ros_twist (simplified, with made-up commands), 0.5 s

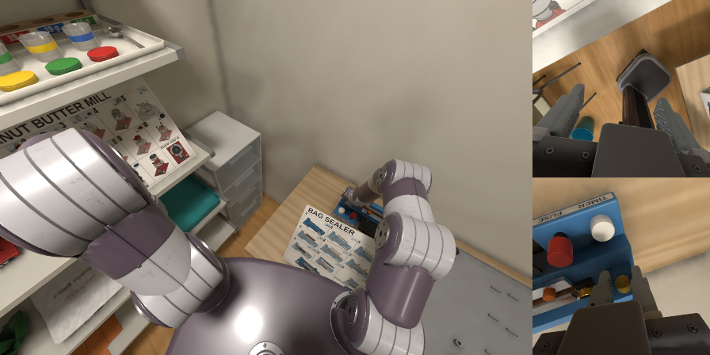R 567 -263 105, 48 -7 -87, 46 87 19, 27. L 173 411 391, 0 1 -100, 48 -88 0, 94. Base. Camera 15 17 906, 59 13 -80, 22 -97 0

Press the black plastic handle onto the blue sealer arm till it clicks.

right_twist: {linear: {x: -0.020, y: 0.006, z: 0.009}, angular: {x: 0.03, y: 0.01, z: -0.05}}
right_gripper: {position: 0.027}
left_twist: {linear: {x: 0.000, y: 0.000, z: 0.000}, angular: {x: 0.00, y: 0.00, z: 0.00}}
left_gripper: {position: 0.094}
cmd_vel: {linear: {x: 0.000, y: 0.000}, angular: {z: 0.000}}
